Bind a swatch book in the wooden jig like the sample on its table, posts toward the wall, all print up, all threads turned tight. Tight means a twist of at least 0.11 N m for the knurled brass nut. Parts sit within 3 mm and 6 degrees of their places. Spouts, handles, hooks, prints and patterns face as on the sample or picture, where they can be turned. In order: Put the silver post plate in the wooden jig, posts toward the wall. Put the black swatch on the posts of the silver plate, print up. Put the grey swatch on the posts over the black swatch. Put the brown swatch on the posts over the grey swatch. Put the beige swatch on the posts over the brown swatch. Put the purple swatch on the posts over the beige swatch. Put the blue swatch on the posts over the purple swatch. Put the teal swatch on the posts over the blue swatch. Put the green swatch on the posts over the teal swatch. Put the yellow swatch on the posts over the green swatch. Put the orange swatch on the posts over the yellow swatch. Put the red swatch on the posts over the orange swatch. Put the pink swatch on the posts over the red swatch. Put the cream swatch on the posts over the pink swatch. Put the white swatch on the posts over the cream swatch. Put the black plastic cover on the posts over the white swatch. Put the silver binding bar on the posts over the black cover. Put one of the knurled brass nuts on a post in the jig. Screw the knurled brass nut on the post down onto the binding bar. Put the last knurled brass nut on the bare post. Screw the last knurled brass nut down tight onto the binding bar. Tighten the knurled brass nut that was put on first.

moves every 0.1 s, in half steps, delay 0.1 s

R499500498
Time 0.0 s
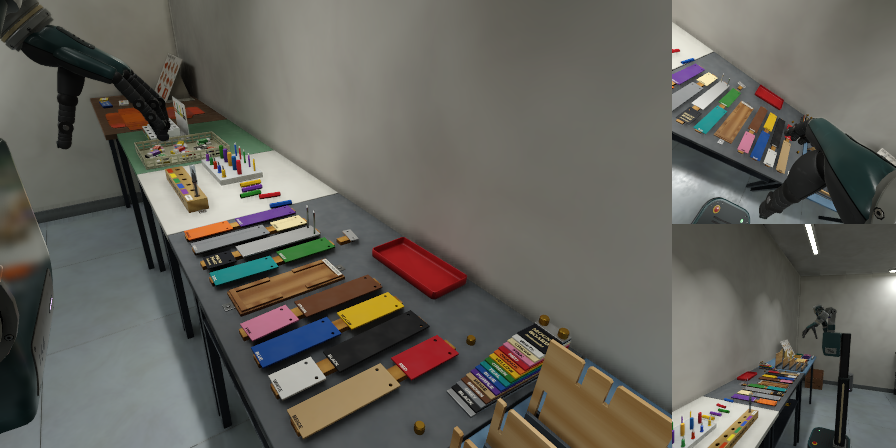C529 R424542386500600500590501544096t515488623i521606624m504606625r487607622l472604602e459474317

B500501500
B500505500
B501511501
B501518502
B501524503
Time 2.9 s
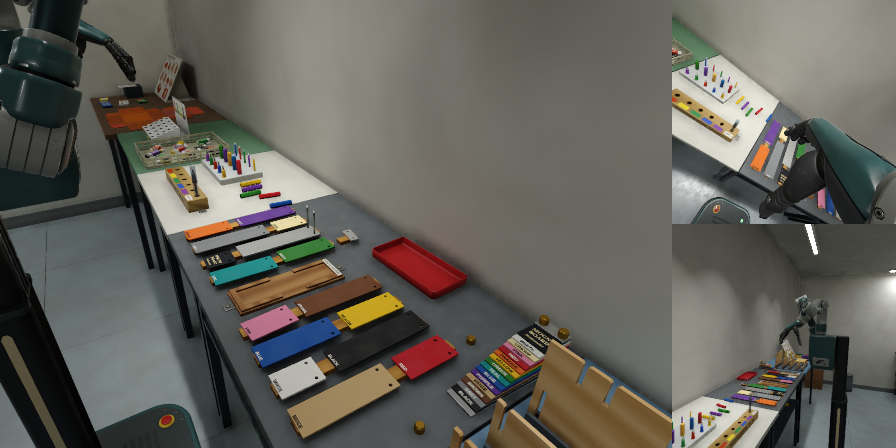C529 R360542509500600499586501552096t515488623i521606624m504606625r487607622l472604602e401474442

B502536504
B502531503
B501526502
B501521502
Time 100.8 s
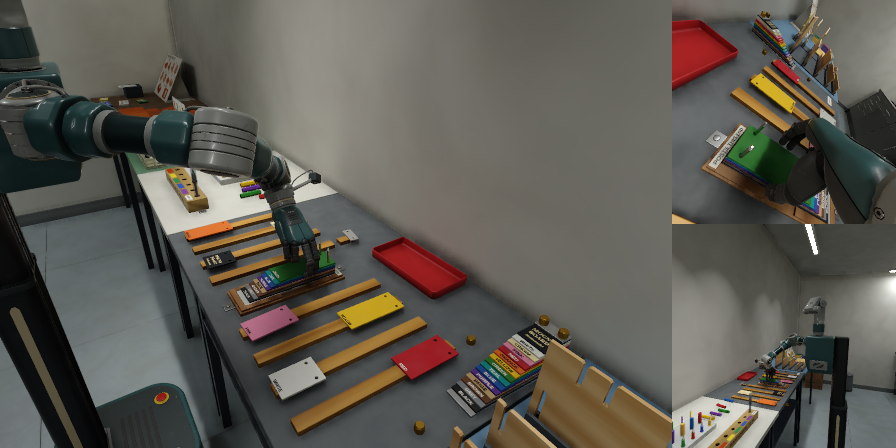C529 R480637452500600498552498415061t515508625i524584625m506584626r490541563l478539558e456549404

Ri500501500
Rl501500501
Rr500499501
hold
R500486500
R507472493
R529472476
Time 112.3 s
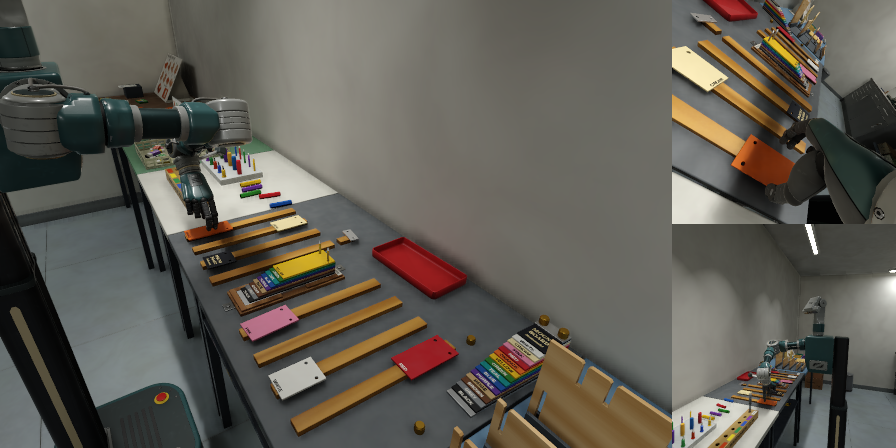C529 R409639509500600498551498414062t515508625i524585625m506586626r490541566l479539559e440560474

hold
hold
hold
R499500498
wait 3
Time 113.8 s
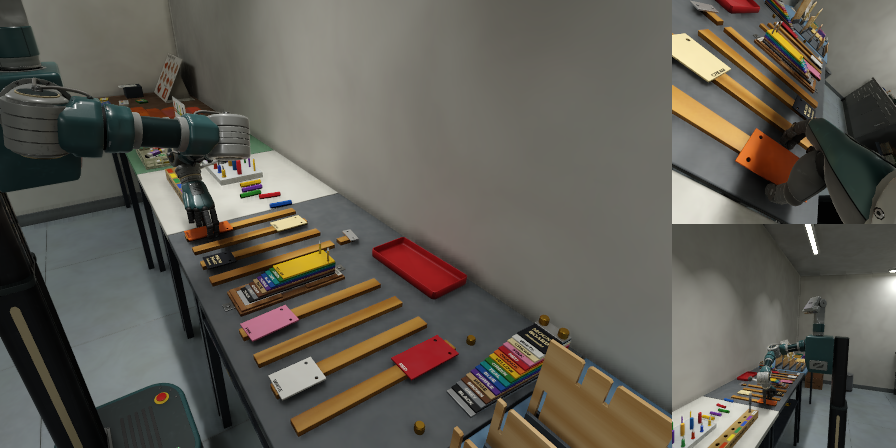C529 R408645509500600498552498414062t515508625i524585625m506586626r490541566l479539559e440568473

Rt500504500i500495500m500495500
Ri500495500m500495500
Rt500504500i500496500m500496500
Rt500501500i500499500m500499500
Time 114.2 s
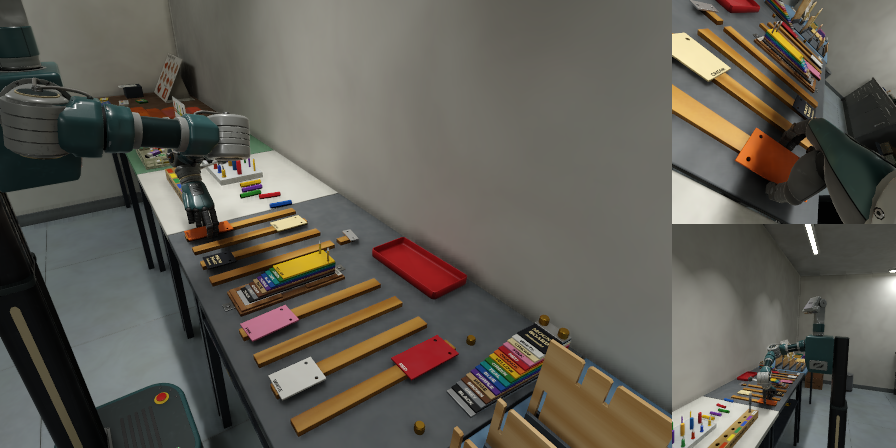C529 R408645509500600498552498414056t515510625i524581625m506582626r490541566l479539559e440568473

Rr500500499l500500499
Rm500500499r500500498
Rt500502500m500499499l500500498
hold
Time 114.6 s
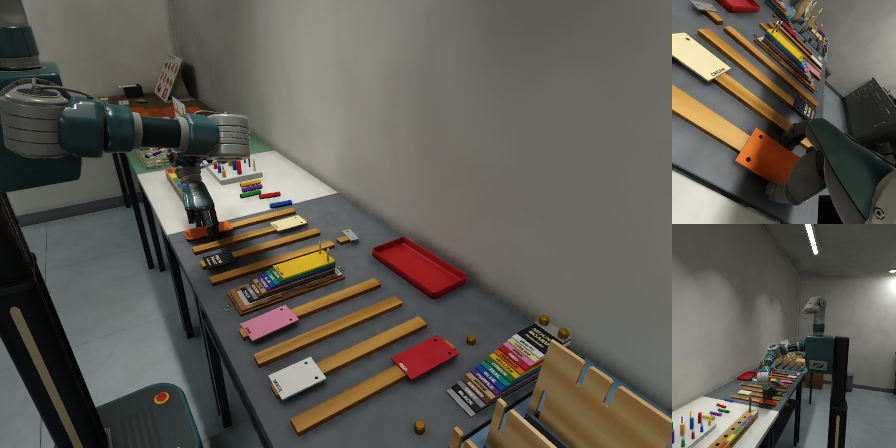C529 R408645509500600498552498414056t515510625i524581625m506582625r490541565l479539559e440568473

Rr500500499
hold
R498496501
R498482501e502478506
R500464500e506462506
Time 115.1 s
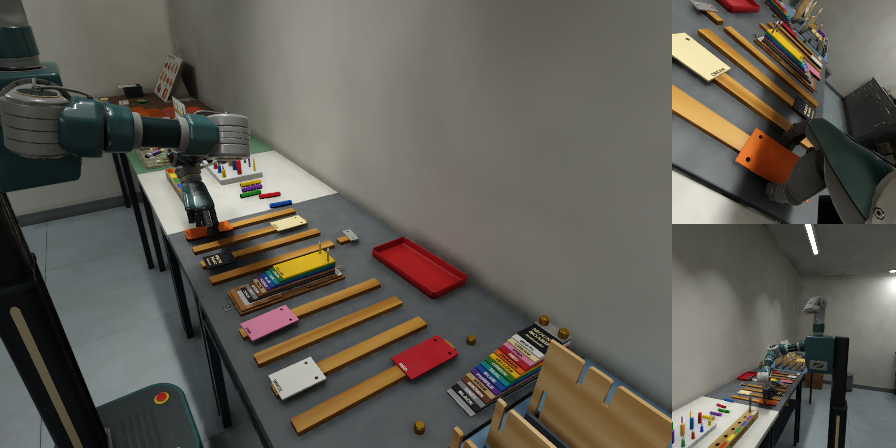C529 R408645509500600498552498414056t515510625i524581625m506581625r490540564l478539557e440568473

R502438496e510426508
R509422489e514408500
R530422473e529418471
R551436454e542442444
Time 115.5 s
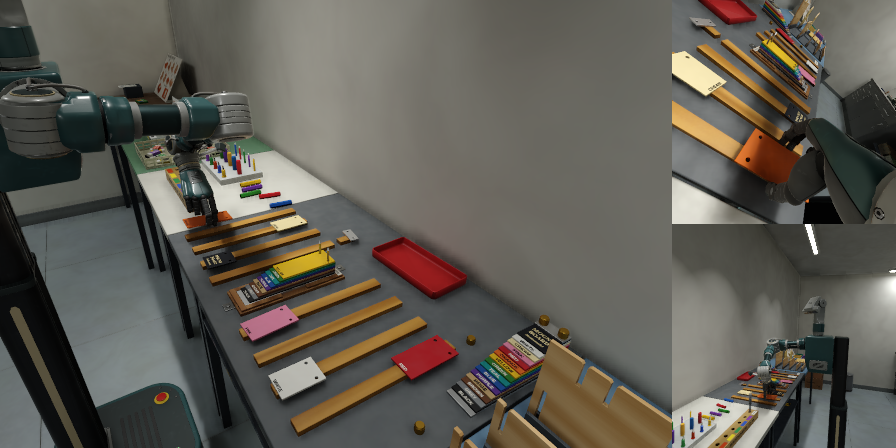C529 R410634508500600498552498414056t515510625i524581625m506581625r490540564l478539557e442554474

R568454440500500500500
R576468433
R578482429e532444421
R579488431e526444420
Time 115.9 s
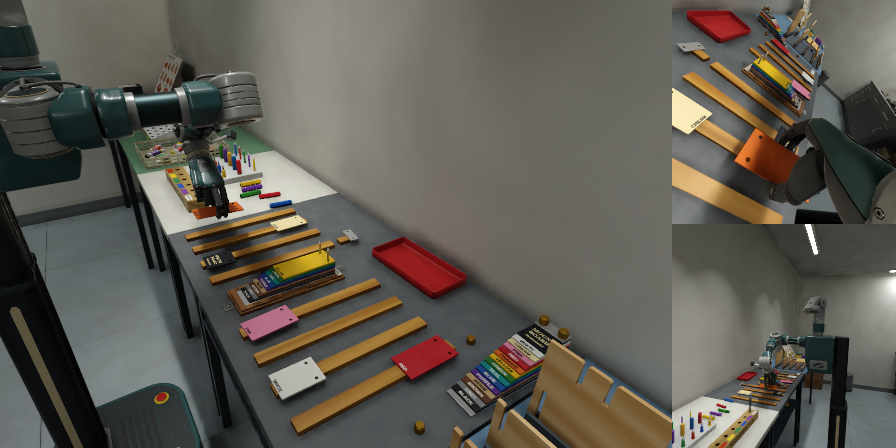C529 R422624497500600499552499414056t515510625i524581625m506581625r490540564l478539557e450544459

R579492431e523460415
R581496430
R584498428
R584498428
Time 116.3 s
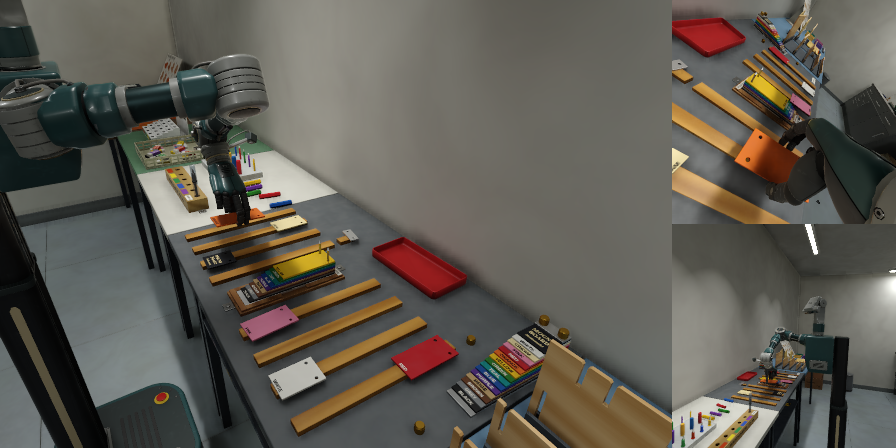C529 R439622483500600498552499414056t515510625i524581625m506581625r490540564l478539557e455535442

R582500429
R581500430e502502405
R581498430
R580498428
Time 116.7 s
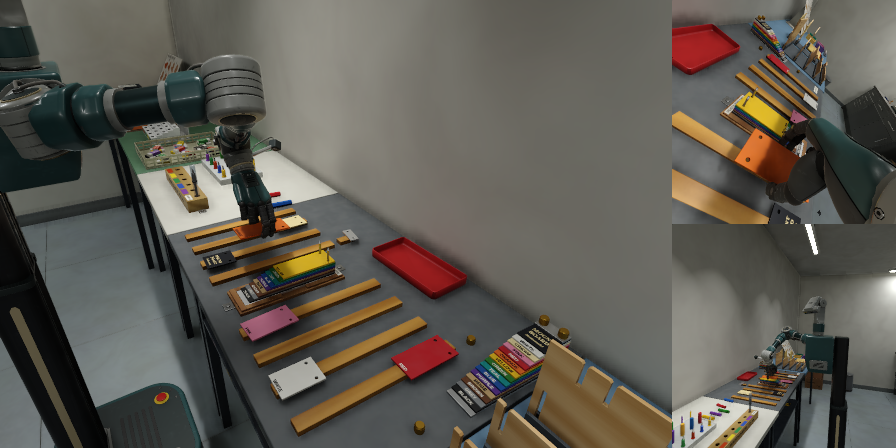C529 R456623468499600499552499414056t515510625i524581625m506581625r490540564l478539557e457534422

R577498432
R570502439499498498500
R551508454e492514455
R533510471e495522463
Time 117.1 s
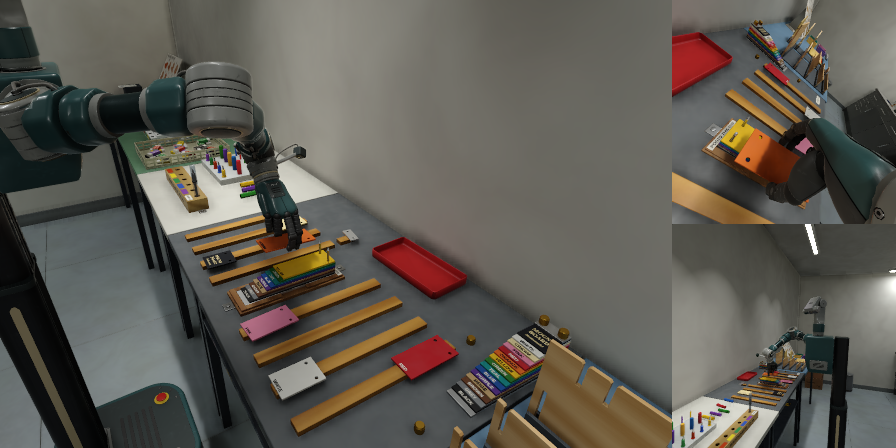C529 R473623454499600498552499414056t515510625i524581625m506581625r490540564l478539557e455534406

R514508486e497520478
R504504495
hold
hold
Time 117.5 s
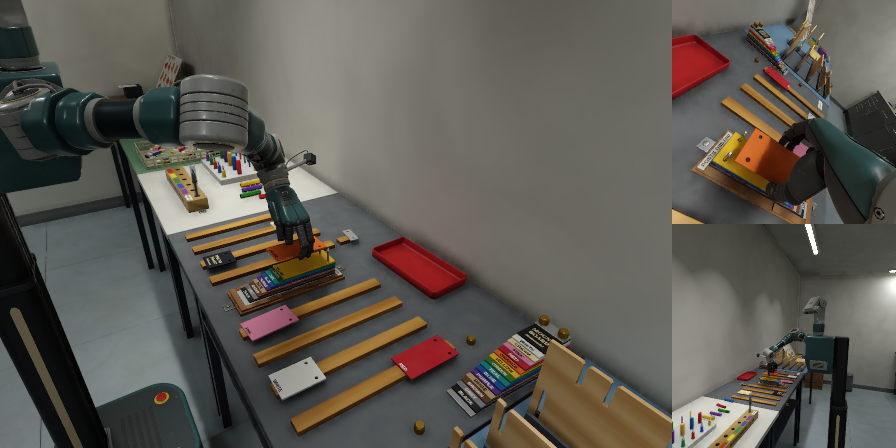C529 R477624450500600498552499415056t515510625i524581625m506581625r490540564l478539557e454537401

hold
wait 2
R508500509499502498500
R520502516
R524504518
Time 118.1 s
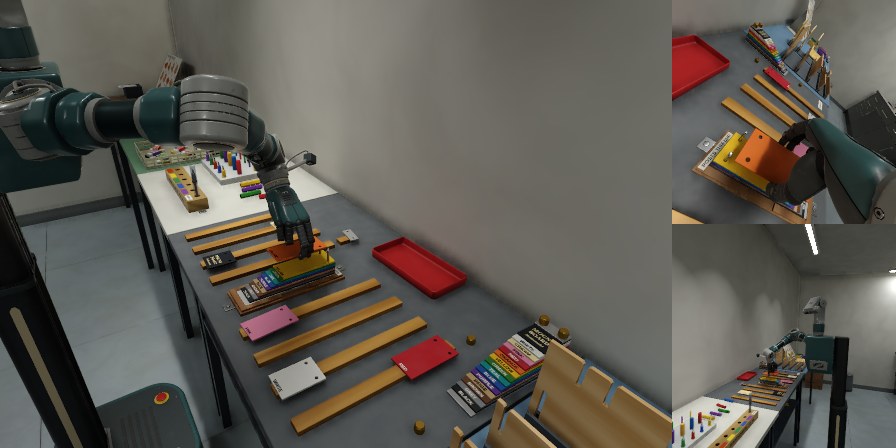C529 R478625450500600498552498415056t515510625i524581625m506581625r490540564l478539557e455538402

R519506514
R507506507
R499506503502500499500
R497506499
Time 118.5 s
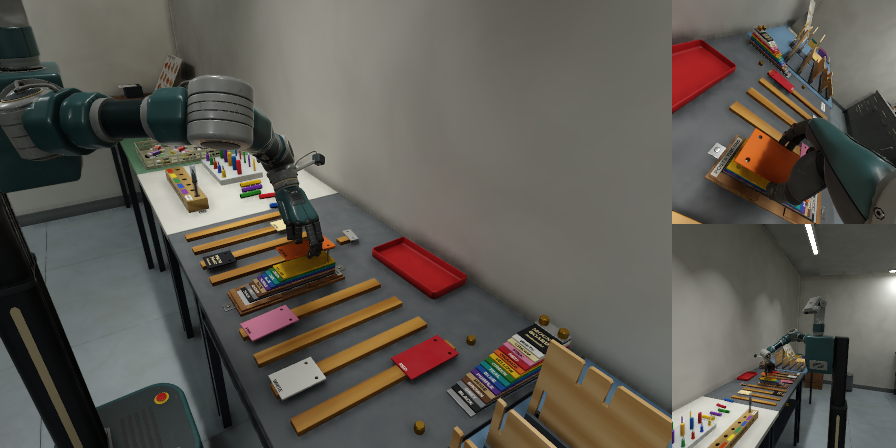C529 R482626453500600498551498414056t515510625i524581625m506581625r490540564l478539557e456538405

R497508499
R498508501
R498508501
R497506499
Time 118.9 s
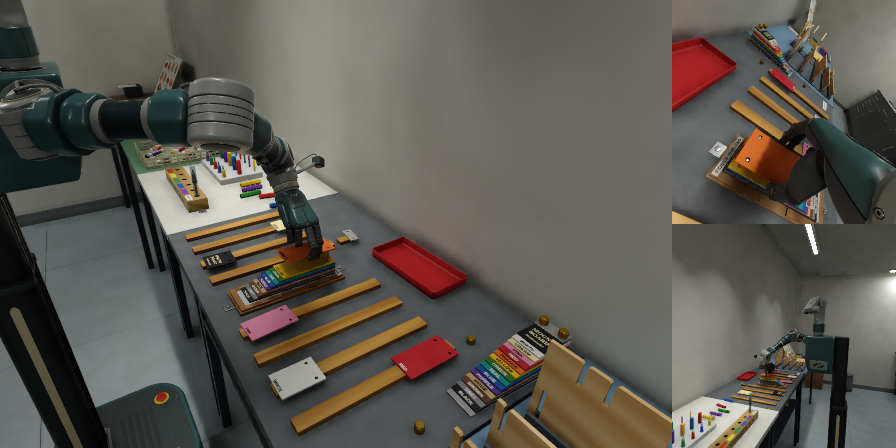C529 R482628453500600498551498414056t515510625i524581625m506581625r490540564l478539557e456539405

R496506501
R496514501
R498526501
R498530501
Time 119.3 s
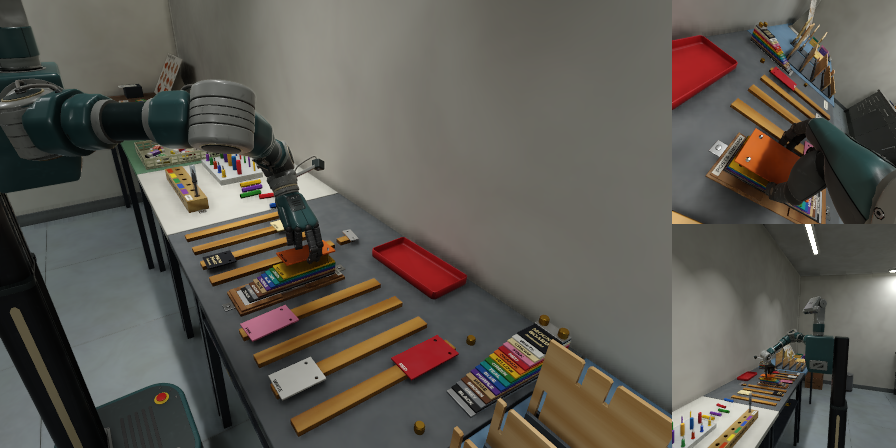C529 R482630453501600498551498414056t515510625i524581625m506581625r490540564l478539557e456540406

R497528499
R497516499t500501500
Rt500499500i500501500m500501500
Rt500498500i500502500m500502500
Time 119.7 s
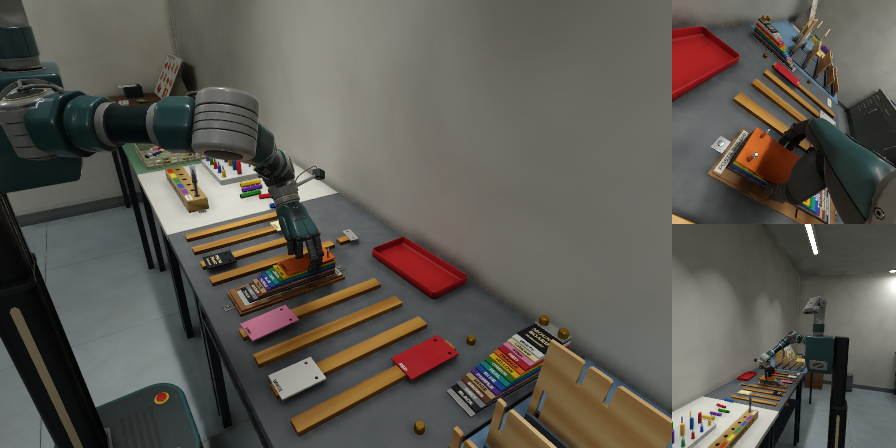C529 R482636453500600498551498414056t515510625i524581625m506581625r490540564l478539557e456543407

Rt500498500i500503500m500503500
Rt500498500i500502500m500502500
Rt500499500i500503500m500502500r500500501l500500501
Ri500502500r500500502
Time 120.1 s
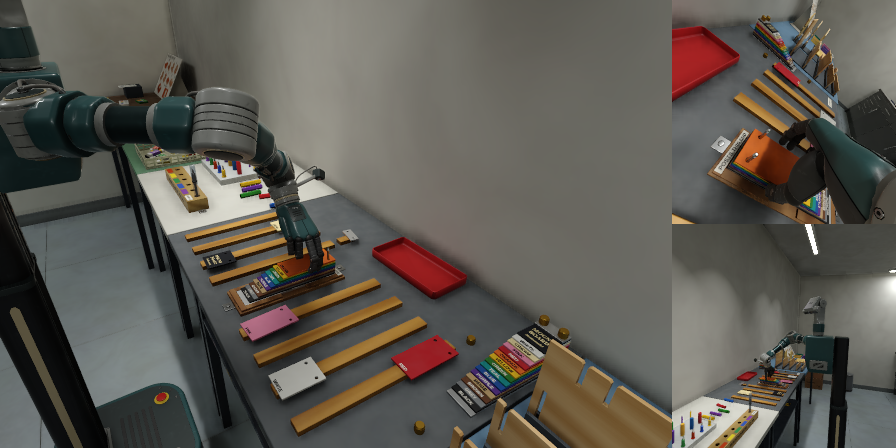C529 R482636453500600498551498414061t515508625i524584625m506584625r490540564l478539558e456543407

Rt500501500l500500502
Rm500501500
Rr500500501
R497496502
R497480499l501500500
R504464492
R527460468e490490459
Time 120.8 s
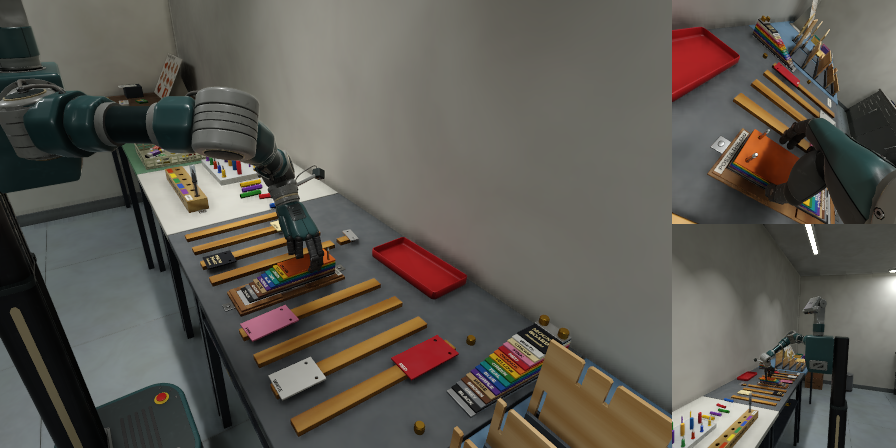C529 R482634453501600498551498414062t515508625i524586625m506585625r490540566l478539559e456543407

R551468443e485504441
R566480423
R572492414
R575498414
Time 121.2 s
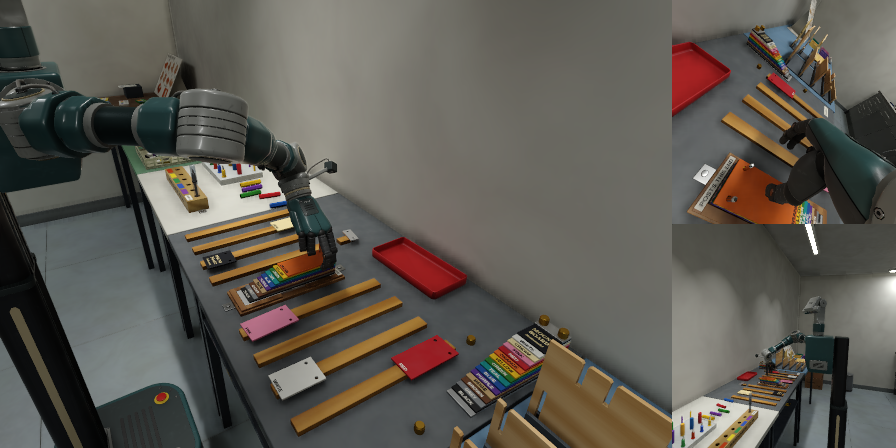C529 R490628445500600499551499414062t515508625i524586625m506585625r490540566l479539559e453542396

R574498415e483518456
R574496415e485520462
R574498413499500498500
R575498414
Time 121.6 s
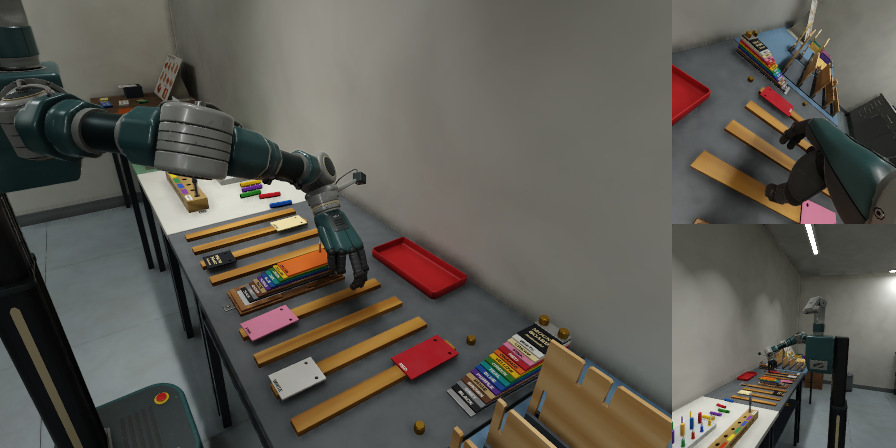C529 R507628426500600499551499414062t515508625i524586625m506585625r490540566l479539559e450544387

R574498415
R573500418
R570504418
R570510420
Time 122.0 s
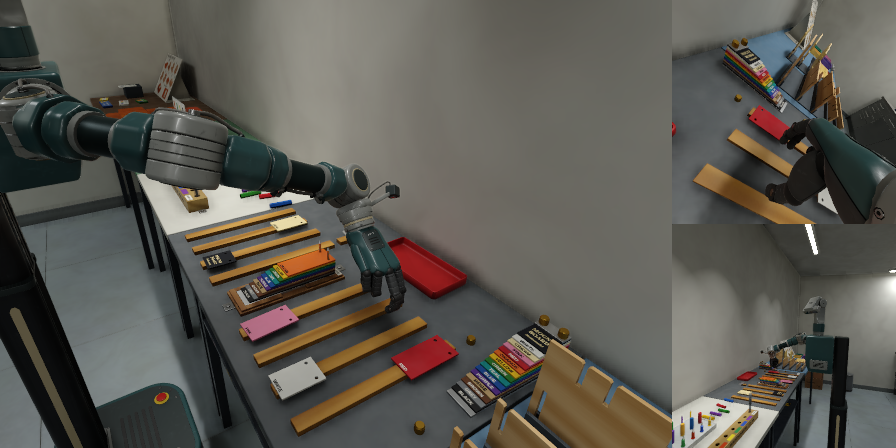C529 R523628408500600499551499414062t515508625i524586625m506585625r490540566l479539559e448546384

R567516424
R558528435499500498500
R547538447
R528540470
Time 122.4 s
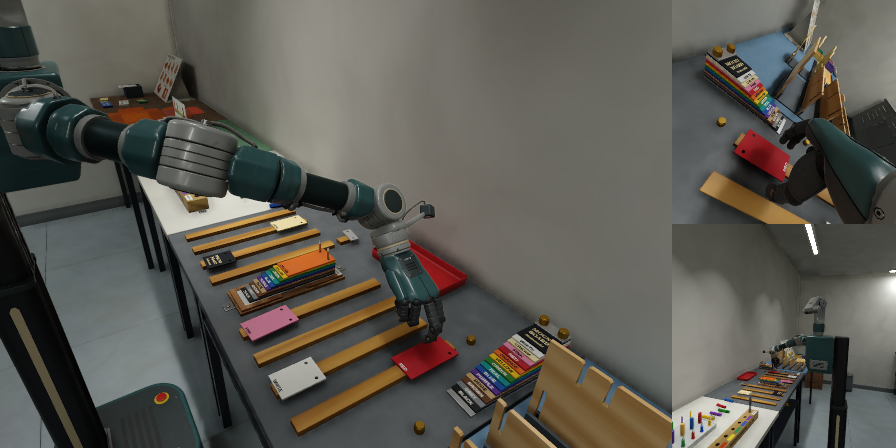C529 R537632392500600499551499414062t515508625i524586625m506585625r490540566l479539559e451551389

R509532489
R498516501
R495504503
hold
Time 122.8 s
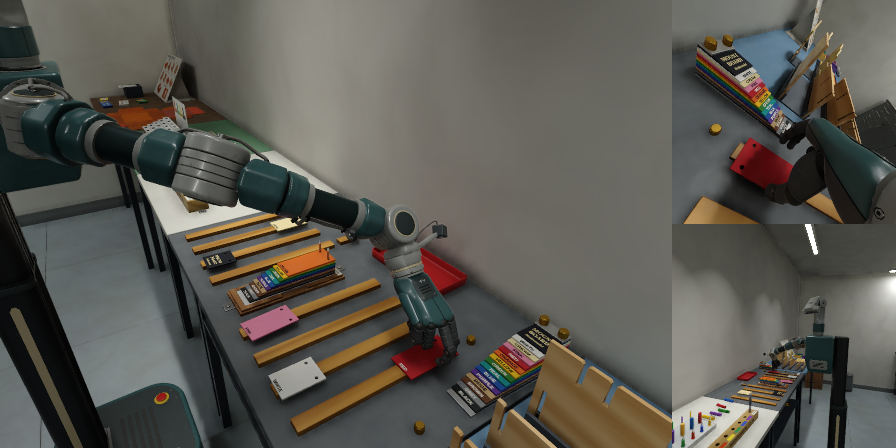C529 R542639388500600498551499414062t515508625i524586625m506585625r490540566l479539559e452556394

hold
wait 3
R492496503
hold
hold
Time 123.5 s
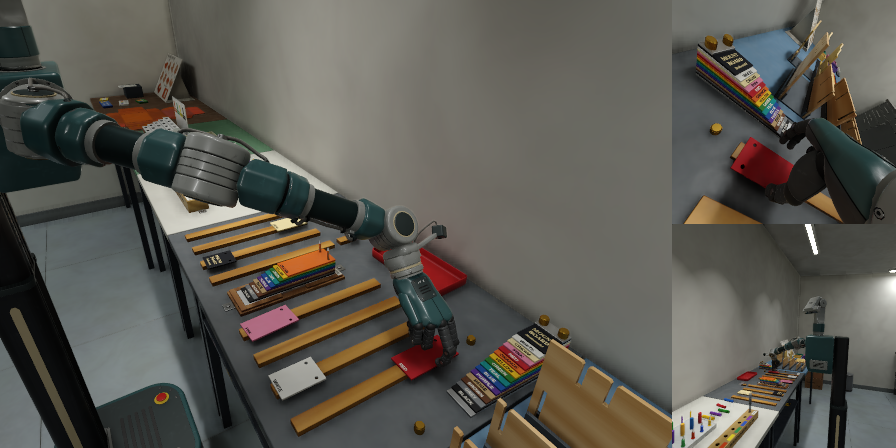C529 R541639388500600498551498414062t515508625i524586625m506585625r490540566l479539559e452556394

R496496501
hold
R496500501
R496512505
R496526508
R497530507
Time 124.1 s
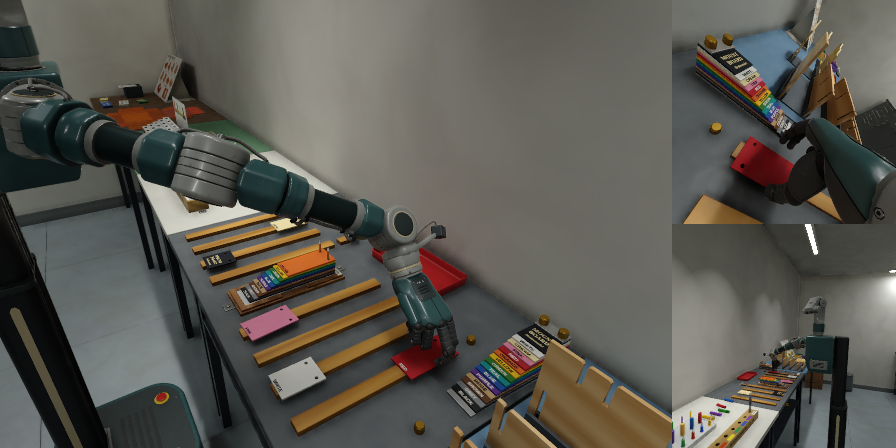C529 R541639388500600498551498414062t515508625i524586625m506585625r490540566l479539559e452557394

R497526502
R496514501
hold
hold
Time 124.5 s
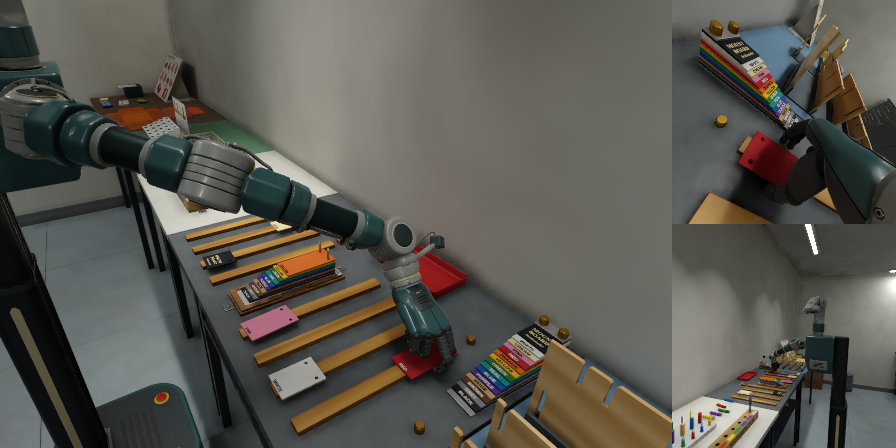C529 R542645389500600498551499414062t515508625i524586625m506585625r490540566l479539559e453561398

Rt500501500i500497500m500497500
Rt500503500i500495500m500495500
Ri500495500
Rt500504500i500496500m500496500
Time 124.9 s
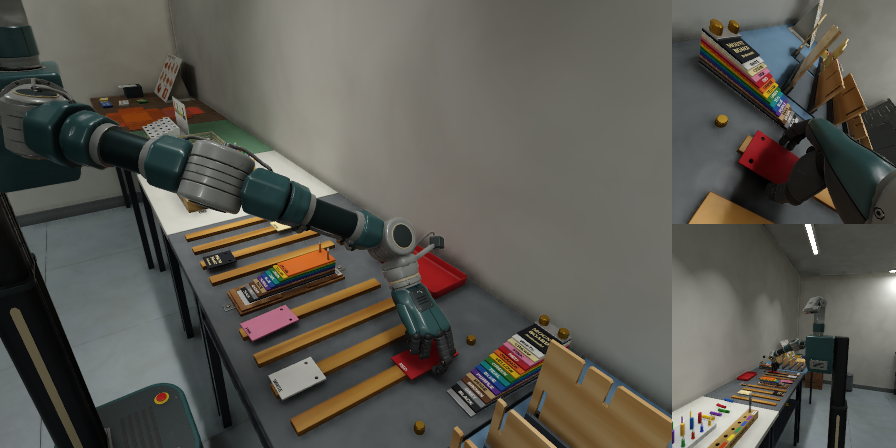C529 R541645389500600498551499414057t515510625i524582625m506582625r490540566l479539559e453561398

Rt500501500i500499500m501500500
Rr500500499l500500499
Rr500500498
Rt500502500m500499500l500500498
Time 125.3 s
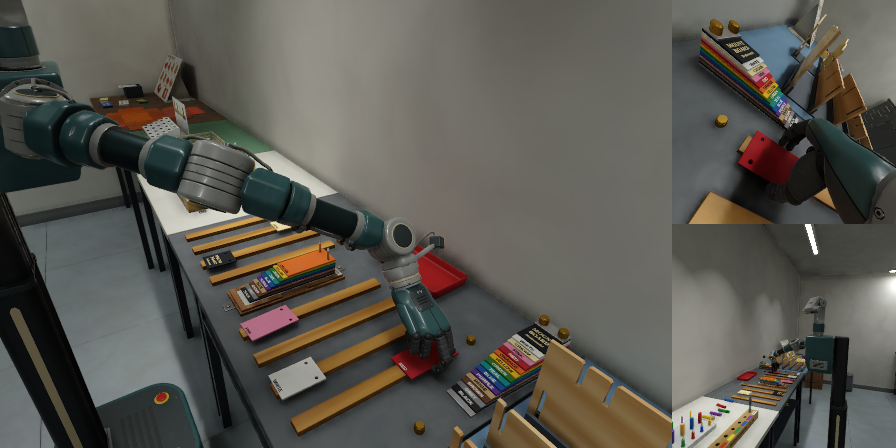C529 R541645389500600498551499414056t515510625i524581625m507582625r490540566l479539559e453561398

Rr500500498
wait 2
Rt500501500
Rt500501500m500501500r500500501
Rt500499500i500501500
Rt500498500i500502500m500502500
Ri500502500m500502500
Ri500503500m500503500
R496498501r500500501l500500501
R496500501l500500502
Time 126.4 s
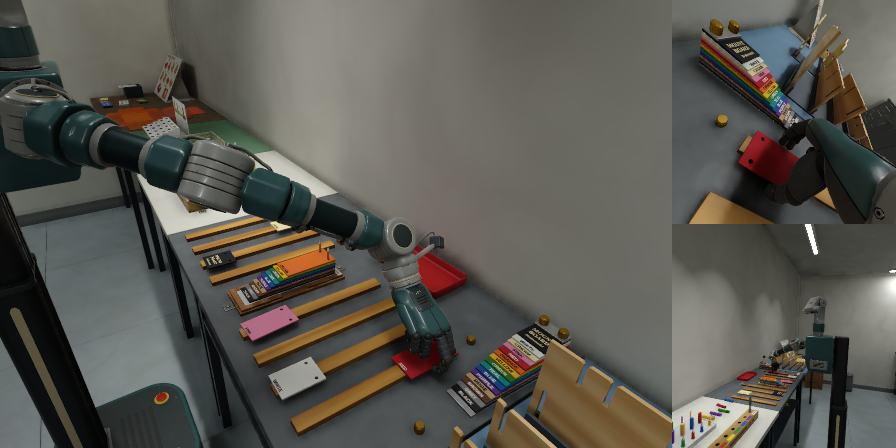C529 R541645389500600498551499414061t515508625i524584625m507584625r490540564l479539557e453561398

Rr500500501
Rr500500501
hold
Rt500504500i500495500m499495500
hold
Ri500495500m500495500
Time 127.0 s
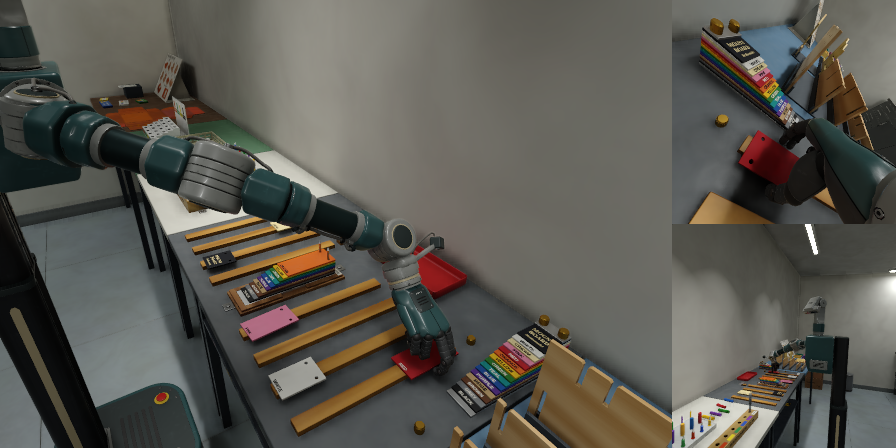C529 R542646389500600498551499414061t515509625i524584625m507584625r490540566l478539559e453561398

Rt500500499i499500500m501500500
Rt500501500i499500500r500500499l501500499
Rr500500498
Rt500503500i500499500m499498500
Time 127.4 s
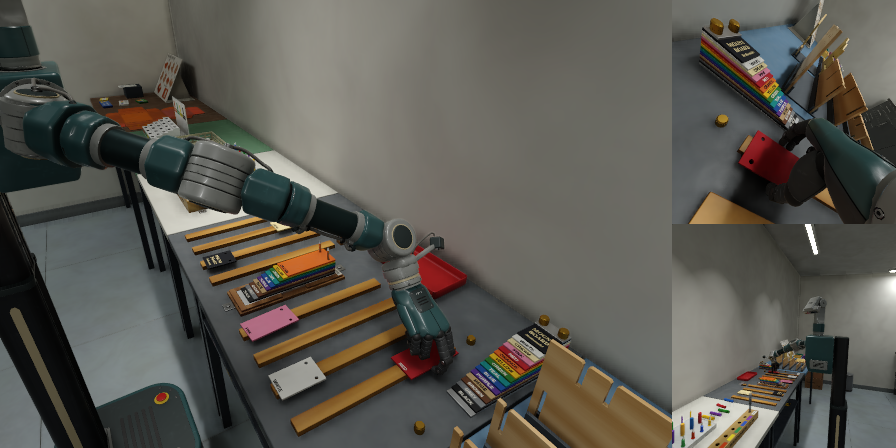C529 R542646389500600498551499414057t515510624i524581625m507581625r490540566l478539559e453561398

Rl500500499
Rt500502500
Ri500498500m500499500
hold
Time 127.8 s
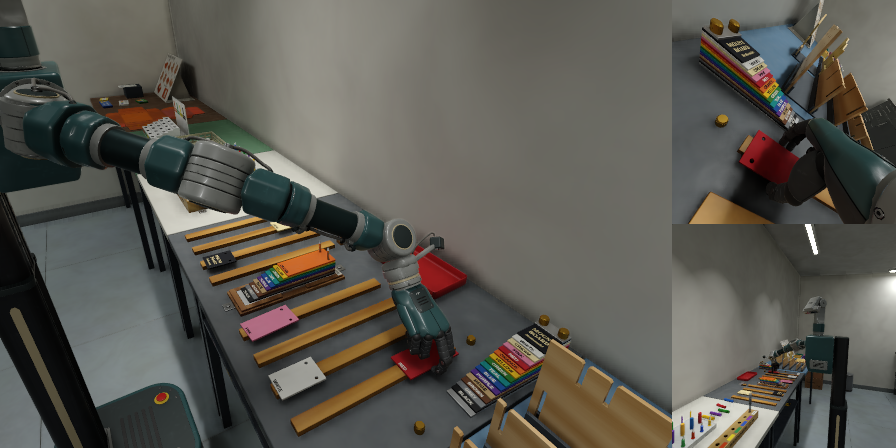C529 R542646389500600498551499414056t515510624i524581625m506581625r490540564l479539558e453561398

R496488501
R496472501
R492448503
R489426505
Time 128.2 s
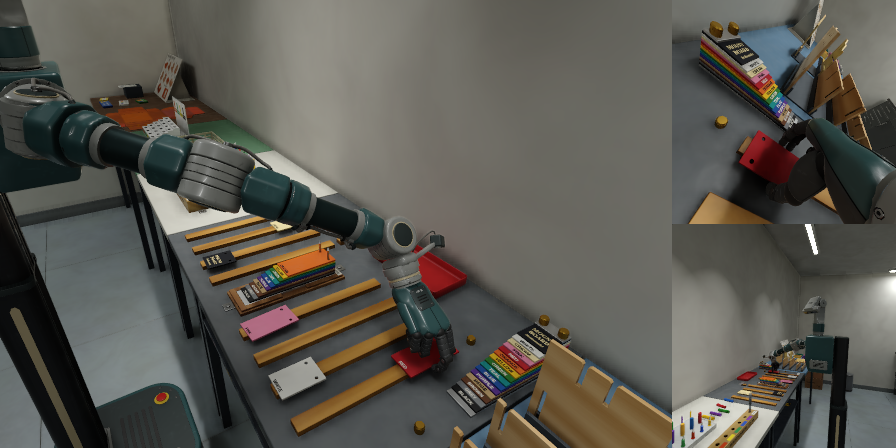C529 R542644389500600498551499414056t515510625i524581626m506581625r490540564l479539558e453560397

R476416514e491444461
R458422530
R435438547
R423456558
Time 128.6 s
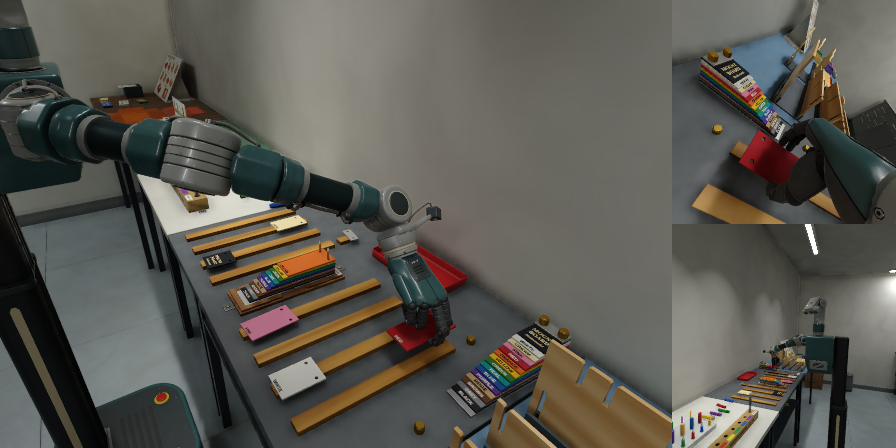C529 R538629392501600498551498414056t515510625i524581626m506581625r490540564l479539558e450548388

R416474565
R414486569
R412494570
R409498570
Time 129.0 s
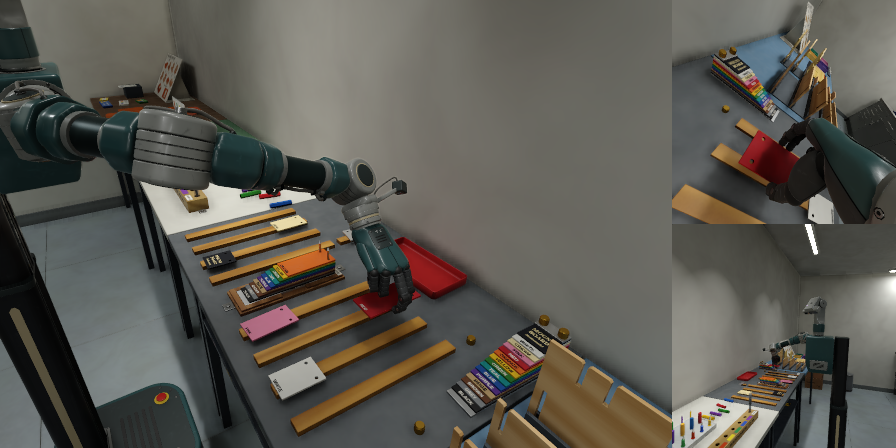C529 R522622404501600498551498414056t515510625i524581626m506581625r490540564l479539558e446544380

R410502571
R412502573501500502500e504496507
R415502578e511496517
R419500580e517494529
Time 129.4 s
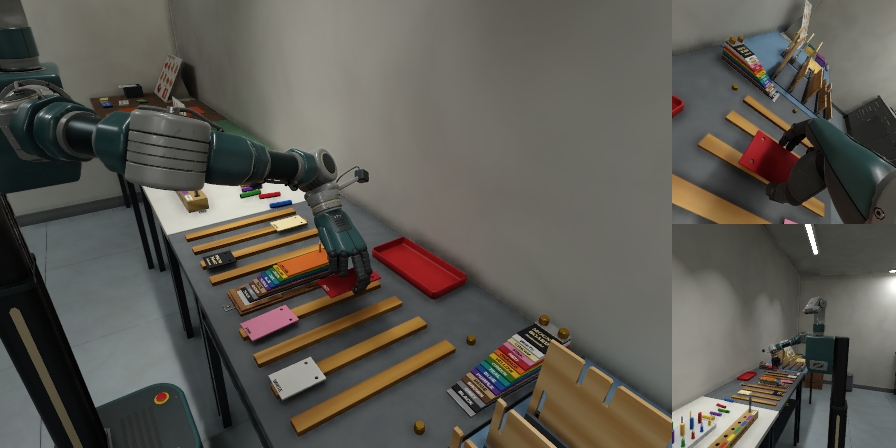C529 R506622416501600498551498414056t515510625i524581626m506581625r490540564l479539558e445543378

R421502583e522496541
R426500587
R433498587
R439502586
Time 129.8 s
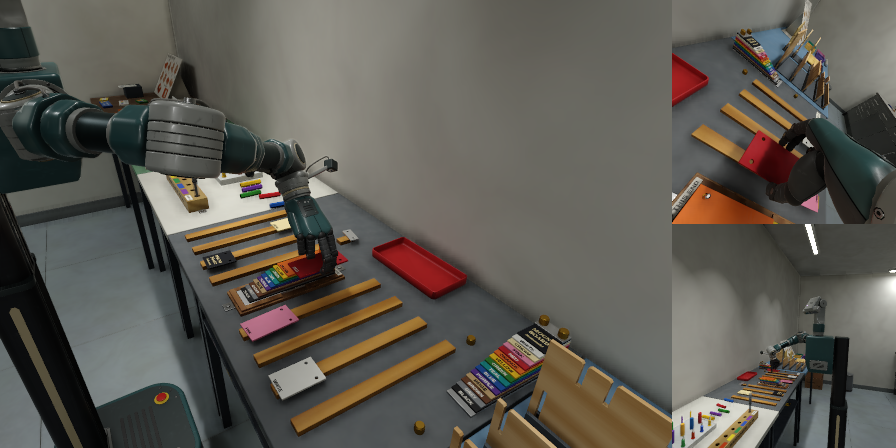C529 R489622435501600498552498414056t515510625i524581626m506581625r490540564l479539558e449542386

R452506572
R466510554
R481510529
R491508511
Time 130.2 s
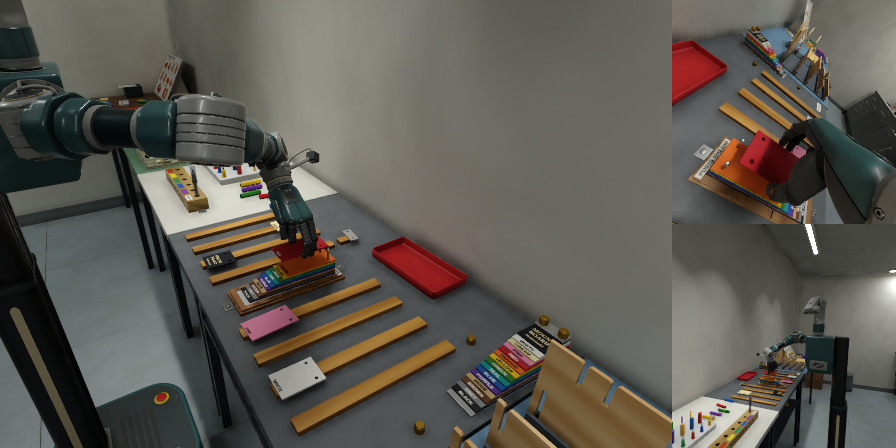C529 R479623450501600498552498414056t515510625i524581626m506581625r490540564l479539558e454543398

hold
hold
hold
hold
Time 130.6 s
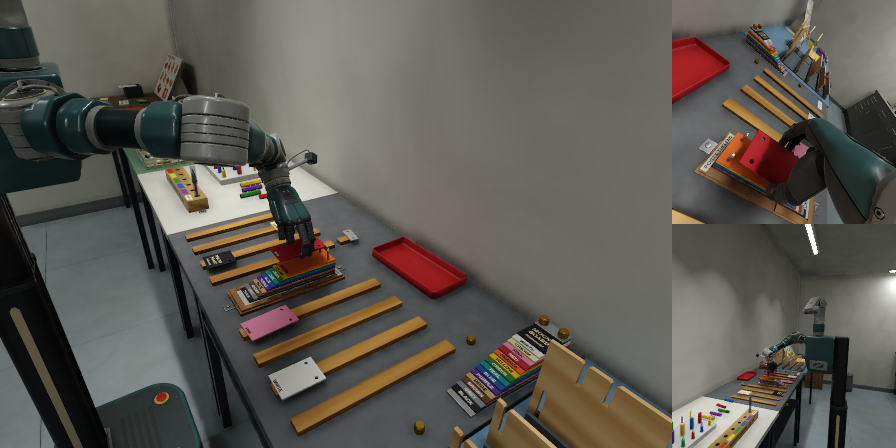C529 R478624451500600498552498414056t515510625i524581626m506581625r490540564l479539558e454544399

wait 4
R497500499
hold
hold
hold
R508502509
R520504516
R524506518
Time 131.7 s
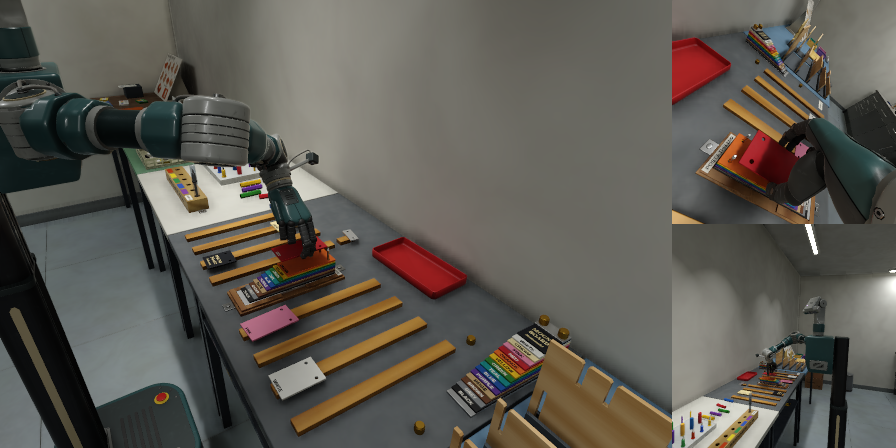C529 R480625452500600498552498414056t515510625i524581626m506581625r490540564l479539558e455544400

R519506514500498500500
R510506508
R501506502
R497506499
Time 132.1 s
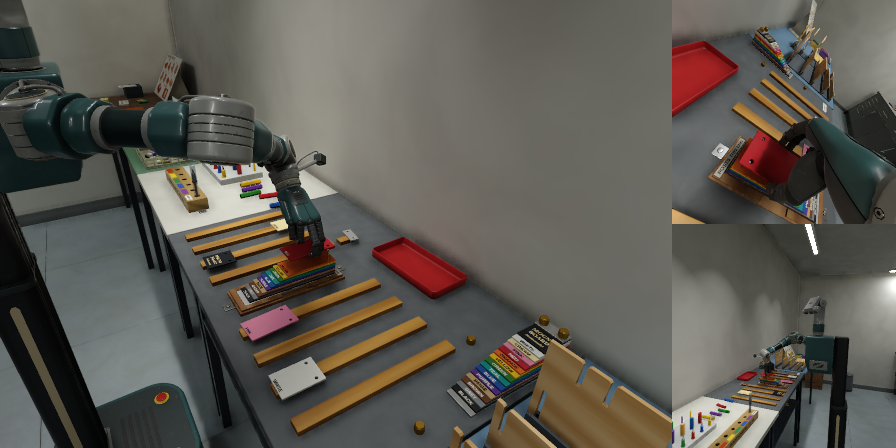C529 R483626454500600498552498415056t515510625i524581626m506581625r490540564l479539558e455545403

R496508501
R498508501
R498508501
R498506501
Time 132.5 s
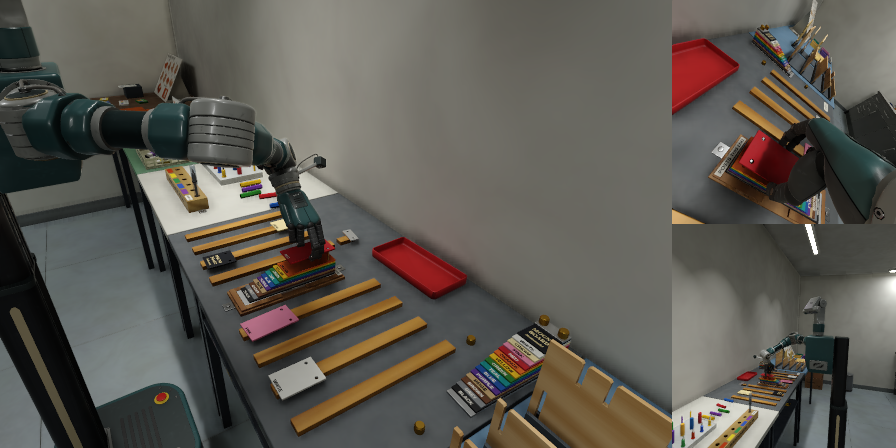C529 R483628454500600498552498415056t515510625i524581626m506581625r490540564l479539558e456545403

R496506501
R496512501
R496520501
R498524501
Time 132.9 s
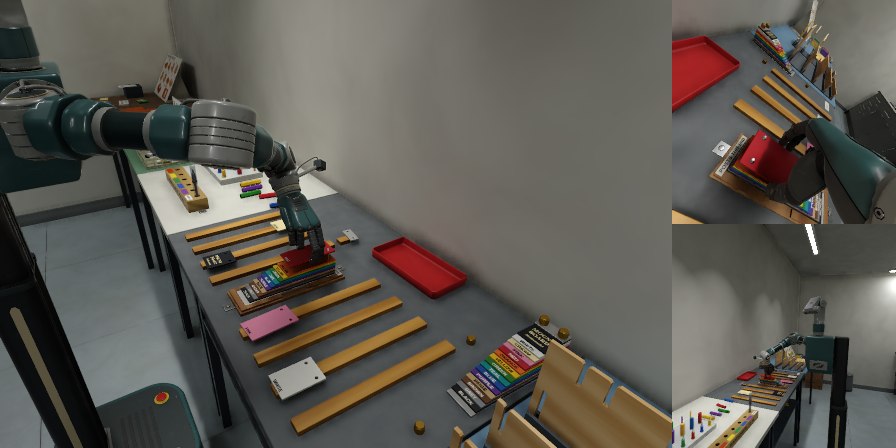C529 R483631454500600498552498415056t515510625i524581626m506581625r490540564l479539558e456546404

R498522501t499502500i500499500
R497514499t500501500i500499500
Rt500499500i500501500m500501500
Rt500498500i500502500m500502500
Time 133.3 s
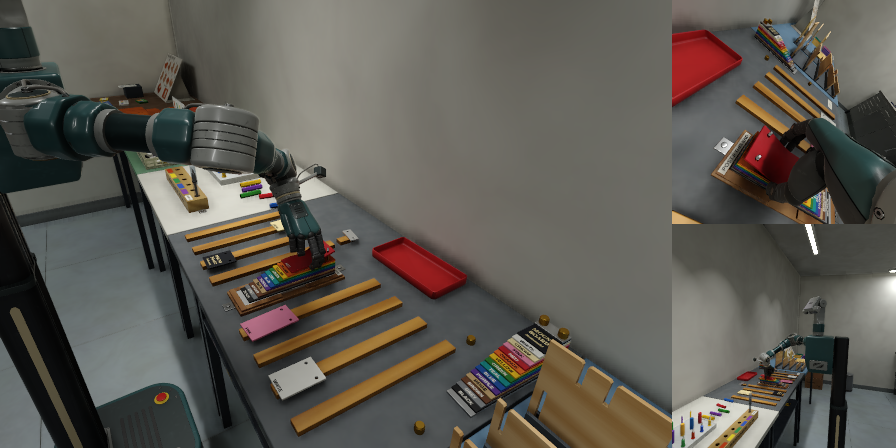C529 R483634454500600498552498415055t515510625i524580626m506581625r490540564l479539558e456548405

Rt500497500i500503500m500503500
Ri500503500m500503500
Rt500499500i500503500m500503500r500500501l500500501
hold
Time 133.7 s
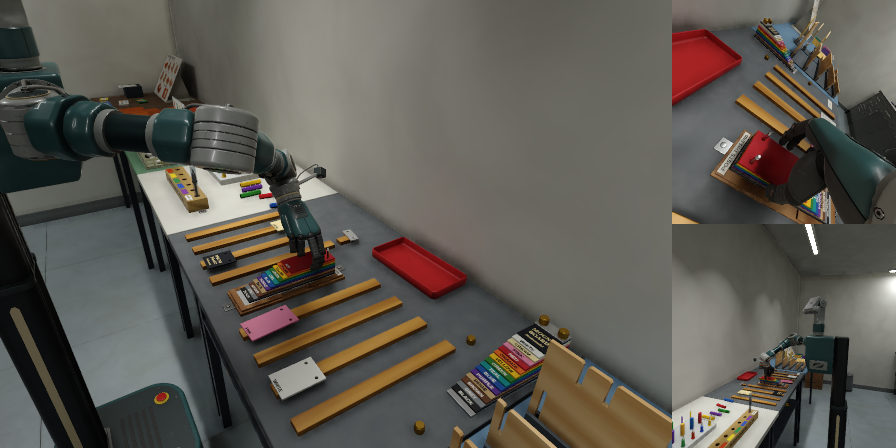C529 R483635454500600498552498415060t515508625i524583626m506583625r490540564l479539558e456548405

Rr500500502
Rl500500501
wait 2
R494482494e499488491
R488468482
R476470449
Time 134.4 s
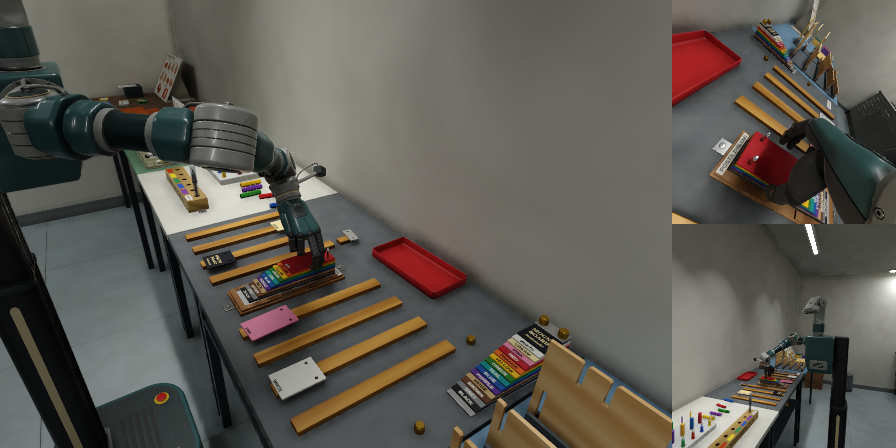C529 R483632453500600498552498415063t515508625i524585626m506585625r490540566l478539559e456548404

R462486417500498500500
R453496397500496500500
R451500393500494500500
R452506395500492500500
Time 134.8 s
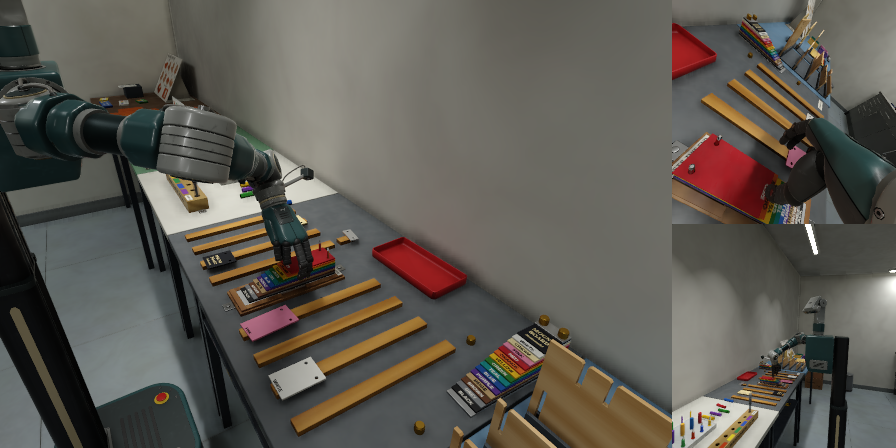C529 R476630436500600498554498416063t515508625i524585626m506585625r490540566l478539559e450545388

R454512398
R458524408498496501500
R465534422e439524433
R478536452e462524460
